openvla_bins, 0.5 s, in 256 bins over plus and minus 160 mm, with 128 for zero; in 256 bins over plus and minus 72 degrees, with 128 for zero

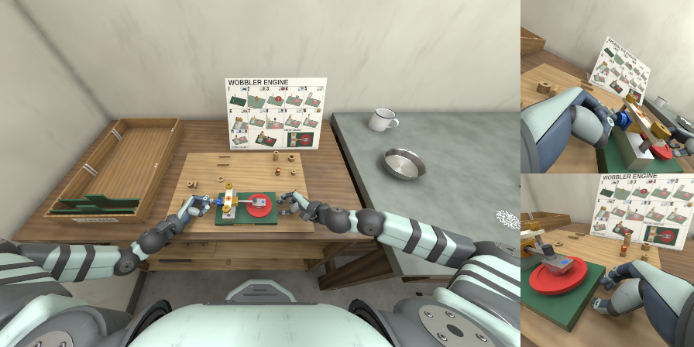R 76 119 622, -72 43 55, -1 -80 61, 26, tips 12 20 105, 20 58 105, 5 58 105, -8 34 56. L -155 98 582, 98 -6 20, 17 80 -58, 0, tips 17 -37 68, 14 -41 105, 6 -37 63, -8 -34 56. Base. Head 0 53. Camera 596, 0 -60 -80

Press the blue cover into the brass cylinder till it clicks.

125 127 128 128 128 128 86 128 128 128 128 128 128 129 128 128 128 128 128 136 129 127 128 128 128 0 128 128 128 128 128 128 128 128 128 128 128 128 128 128 128 128 128
